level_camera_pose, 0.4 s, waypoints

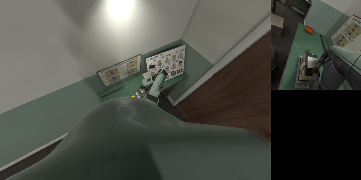R 111 890 471, -3 100 0, -100 -3 -5, 8, tips 23 37 128, 24 74 130, 8 54 76, -13 52 67. Camera 965, 0 89 45, 100 0 0
R528723368497600500400497495008t500500500i500500500m500500500r500500500

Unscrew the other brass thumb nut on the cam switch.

R528723368497600500400497507010t500498500i500501500r500499500
